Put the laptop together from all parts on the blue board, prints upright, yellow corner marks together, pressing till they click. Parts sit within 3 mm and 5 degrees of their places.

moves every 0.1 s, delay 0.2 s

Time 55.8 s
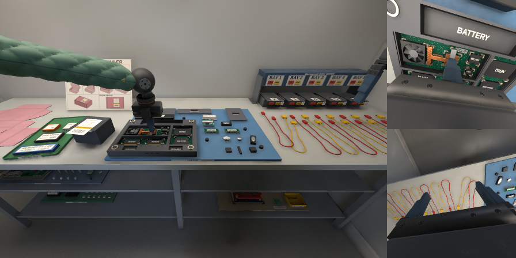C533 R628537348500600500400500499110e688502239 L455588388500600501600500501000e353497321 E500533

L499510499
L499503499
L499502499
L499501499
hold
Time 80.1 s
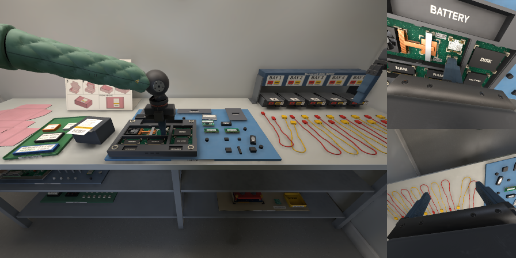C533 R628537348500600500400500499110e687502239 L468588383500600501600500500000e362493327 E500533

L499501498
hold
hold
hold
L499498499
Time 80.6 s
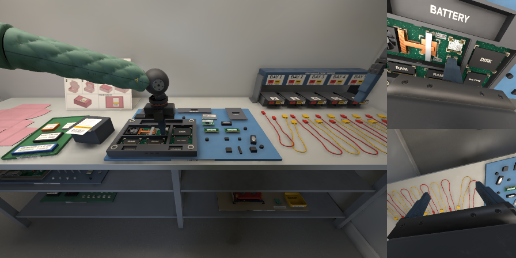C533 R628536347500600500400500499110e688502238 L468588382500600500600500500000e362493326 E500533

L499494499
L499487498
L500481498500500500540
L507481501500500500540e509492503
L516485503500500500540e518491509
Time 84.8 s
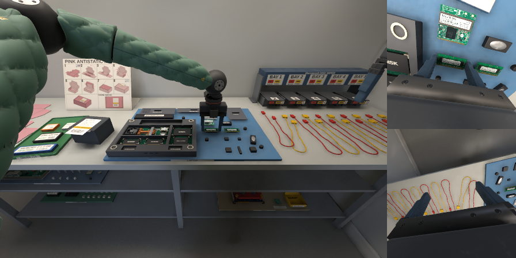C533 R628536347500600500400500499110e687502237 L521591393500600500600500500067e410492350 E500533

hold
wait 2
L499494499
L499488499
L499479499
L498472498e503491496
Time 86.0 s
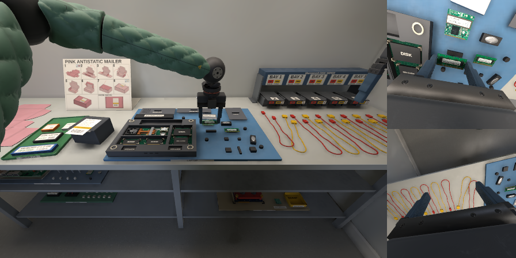C533 R628536347500600500400500499110e687502238 L515580392500600500600500500067e399486344 E500533

L441496482500500501500
L444497482
L443499483
L442499483e453508473
L443499483e455508470
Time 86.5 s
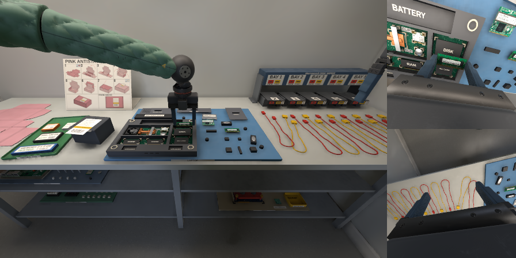C533 R628536347500600500400500499110e688502238 L488578383500600500600500500067e378486333 E500533

L442499483e455512468
L442501483e455516467
L442502483e456518465
L445503483e460519465
L460506487
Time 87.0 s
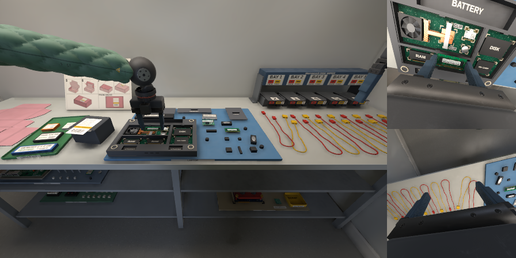C533 R628536347500600500400500499110e688502238 L457578375500600500600500500067e350491314 E500533

L475508492e481521489
L488510496e490521501
L496510499e496516506
L499508499e500509507
L500504499
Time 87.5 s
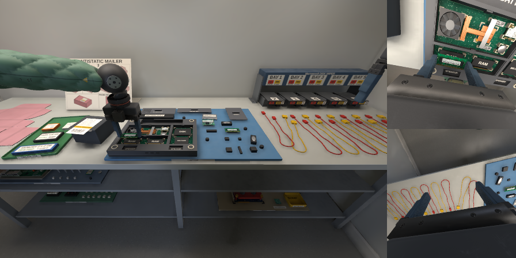C533 R629536348500600500400500499110e688503238 L438583369500600500600500500067e335504302 E500533

hold
L499499499
hold
hold
hold
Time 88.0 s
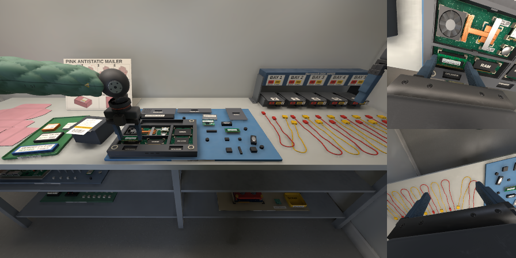C533 R629536347500600500400500499110e688503238 L438585369500600500600500500067e334505302 E500533

L500503500500500500504
L500507500
L499505500
L499502499
L499501499
L499500499500500499510
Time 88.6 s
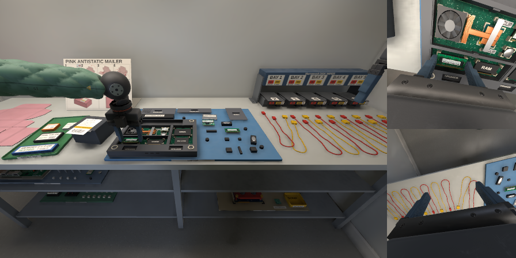C533 R629537347500600500400500499110e688503238 L439587369500600500600500500067e334505303 E500533

L499499499500500499504
hold
hold
hold
L499497499
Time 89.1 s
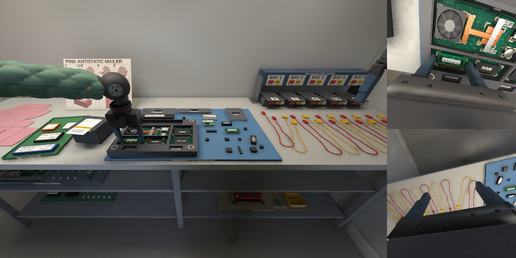C533 R629536347500600500400500499110e688503238 L439588369500600500600500500071e334506303 E500533

L499495499
hold
hold
L499499499500500500469
hold
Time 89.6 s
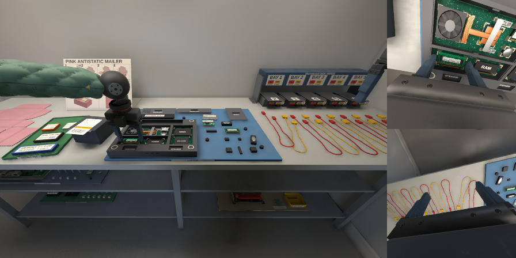C533 R629536347500600500400500499110e688503238 L439587369500600500600500500071e334506302 E500533

hold
hold
hold
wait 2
L499503499
L499508499
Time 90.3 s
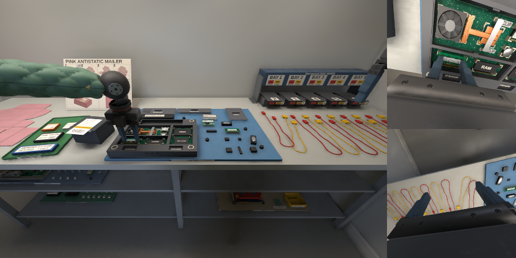C533 R629536347500600500400500499110e688503238 L439587369500600500600500500040e334506303 E500533

L499511499
L499515499
L499518499
L499519499
hold
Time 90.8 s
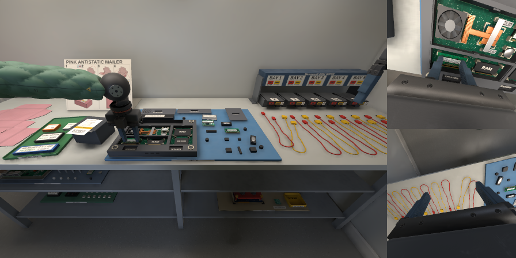C533 R628537348500600500400500499110e688503239 L438588370500600501600500500040e334507304 E500533

L499518499
L499511499
L499504499e504498504
L499503499
hold
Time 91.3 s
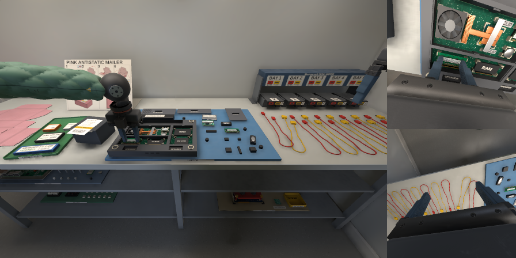C533 R628537348500600500400500499110e687502240 L438588370500600501600500500040e334507304 E500533

hold
hold
L500500498
L500497498
L499493499
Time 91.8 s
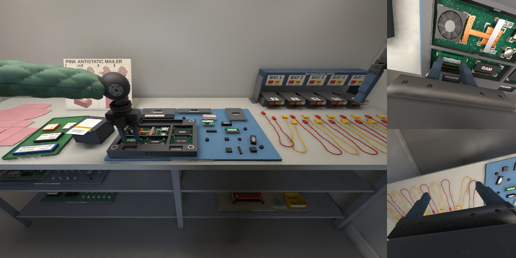C533 R629536348500600500400500499110e688502238 L438588370500600500600500500040e334506303 E500533

R499498498 L499490499500500500537
L499492498
L499496499
hold
hold
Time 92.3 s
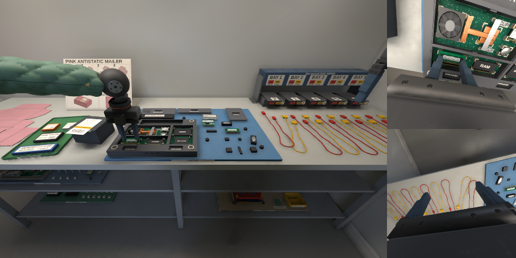C533 R629536347500600500400500499110e688503238 L439585369500600500600500500050e334505302 E500533

hold
hold
hold
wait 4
L499499503
L499499507501500500463
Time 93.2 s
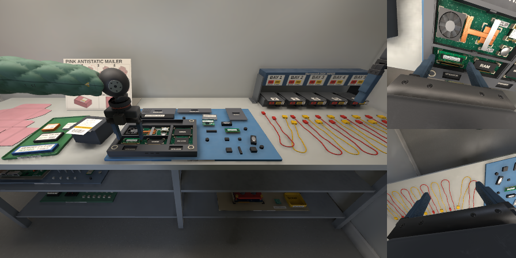C533 R629536347500600500400500499110e688503238 L439585369500600500600500500077e334505302 E500533

L499499506
hold
hold
hold
L499503499
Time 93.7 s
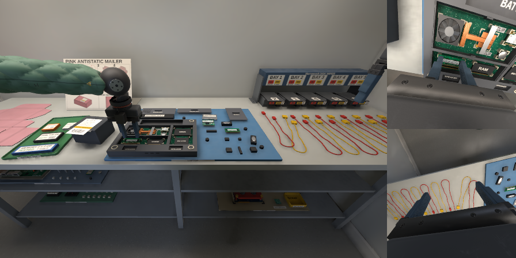C533 R629536347500600500400500499110e688503238 L438585372500600500600500500040e335505303 E500533

L499506499
L499506499
L499505499
L499503499
L499502499
hold
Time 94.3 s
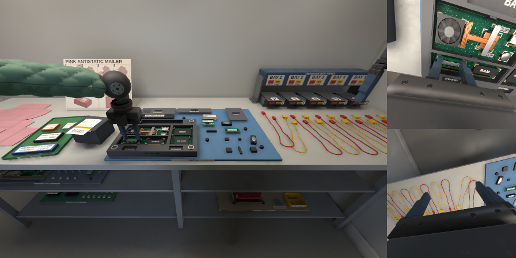C533 R629536347500600500400500499110e688503238 L438588372500600500600500500040e335506304 E500533

L499502498
L500501496
L500501495
L499502495
L499502494
L499501493
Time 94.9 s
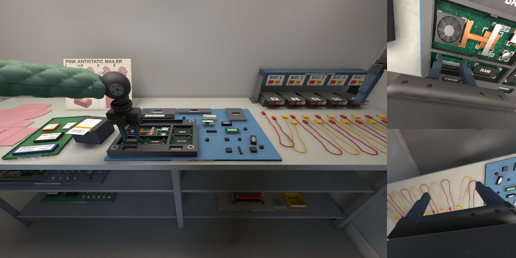C533 R628536347500600500400500499110e688502238 L439587371500600501600500500040e335506304 E500533

L499502493e503498502
L500501494
L500501494
L499501495
L499501495
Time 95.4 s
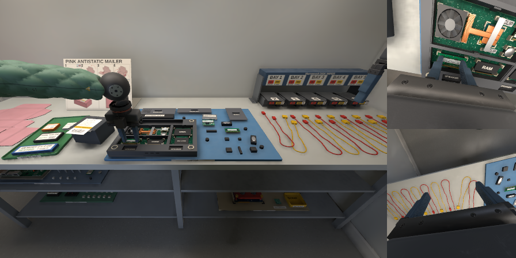C533 R628536347500600500400500499110e688502238 L439588369500600501600500500040e334506302 E500533

hold
L499501497
L500499497
L499497498499500500500
L499497503
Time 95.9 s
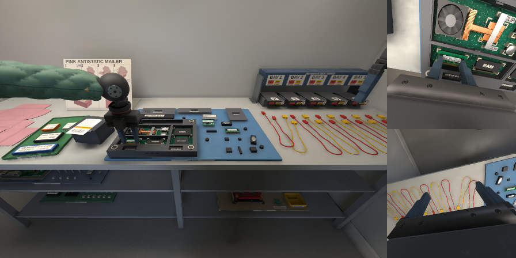C533 R628536347500600500400500499110e688502238 L439588367500600501600500500040e334506302 E500533

L499498507
L499503505
L499507501
L499510499
L499514499
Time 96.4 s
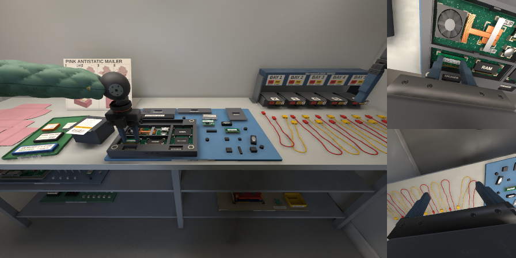C533 R629536347500600500400500499110e688502238 L439588369500600500600500500040e334506303 E500533

L499516499
L499517499
hold
L499516499
L499509499
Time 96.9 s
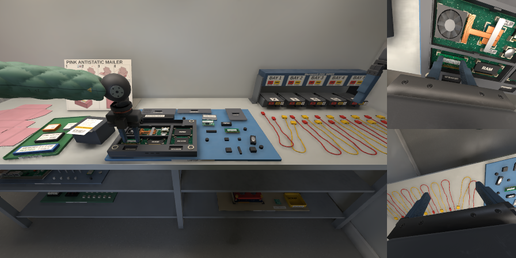C533 R628537348500600500400500499110e688502239 L439588370500600501600500500040e334507304 E500533

L499503499e502499502
L499501499e502498502
hold
hold
hold
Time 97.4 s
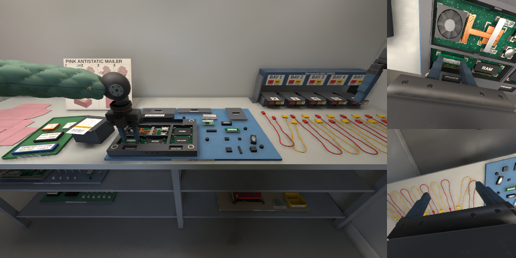C533 R628536348500600499400500499110e688502239 L439588369500600500600500500040e334506303 E500533

L499498499
L499495499
L499487499
L501480499500500500537
L508481501
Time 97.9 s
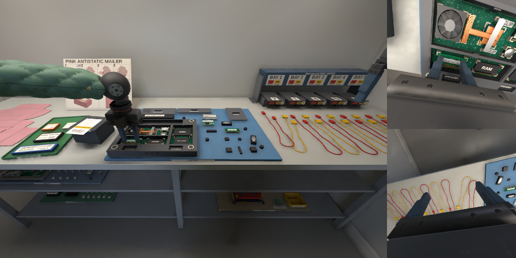C533 R629536348500600500400500499110e688502238 L439587369500600500600500500040e334506303 E500533

L519486504e517486516
L538490508e531481530
L555493512e544480542
L562496513e552482546
L564497513e555484545
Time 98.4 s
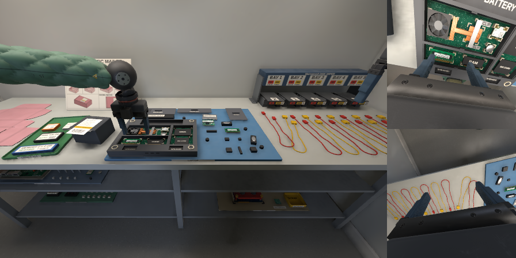C533 R629536348500600500400500499110e688502238 L448579372500600500600500500077e342499309 E500533

L562498513501500499500e555488542
L562498513e557492540
L563498513e559495537
L561500513e560498534
L563499513e562500532
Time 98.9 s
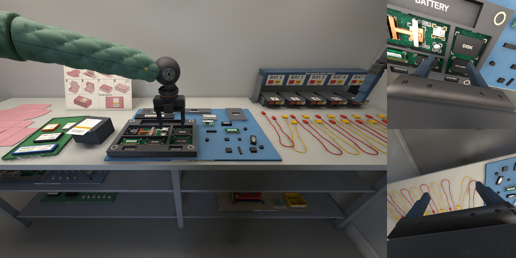C533 R628536347500600500400500499110e688502238 L483578379500600500600500500077e370490331 E500533

L563499514e562502530
L563499514e563506528
L561500513e562507523
L561502513
L558502512
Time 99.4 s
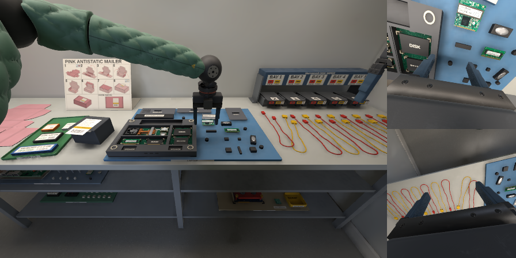C533 R628536347500600500400500499110e687502237 L517578387500600500600500500077e402488346 E500533

L545505509
L525509505
L509509503
L501510500
L498507499
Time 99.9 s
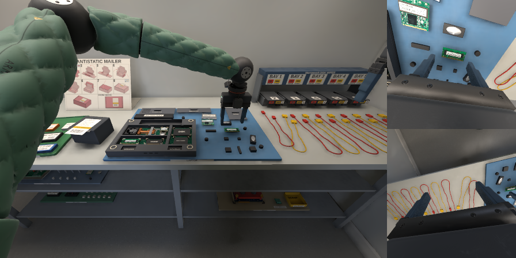C533 R627536347500600500400500499110e686501237 L543581393500600500600500501077e427492353 E500533

L499504499500499500500
hold
hold
hold
hold
